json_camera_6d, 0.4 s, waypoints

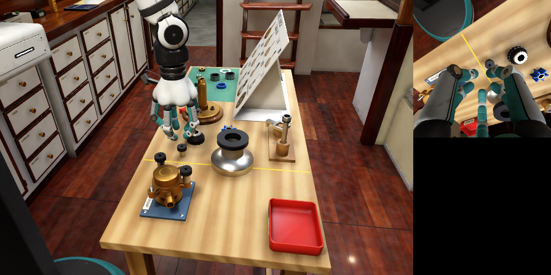R -73 -19 796, 2 83 56, 100 -1 -3, 35, tips 0 -25 146, 25 -8 147, 14 21 146, -15 21 147, -24 -8 147. Base. Camera 529, -2 -83 -56
{"arm": {"position": [-0.073, -0.019, 0.796], "rotation": [0.019, -0.557, 0.830, 1.000, -0.008, -0.028], "gripper": 0.035, "thumb": [0.000, -0.025, 0.146], "index": [0.025, -0.008, 0.147], "middle": [0.014, 0.021, 0.146], "ring": [-0.015, 0.021, 0.147], "little": [-0.024, -0.008, 0.147]}, "base": [0.000, 0.000, 0.000]}

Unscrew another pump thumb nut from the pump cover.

{"arm": {"position": [-0.064, -0.008, 0.744], "rotation": [0.759, -0.374, 0.532, 0.650, 0.412, -0.638], "gripper": 0.036, "thumb": [0.000, -0.026, 0.146], "index": [0.025, -0.008, 0.147], "middle": [0.015, 0.022, 0.146], "ring": [-0.015, 0.021, 0.147], "little": [-0.025, -0.008, 0.147]}, "base": [0.000, 0.000, 0.000]}
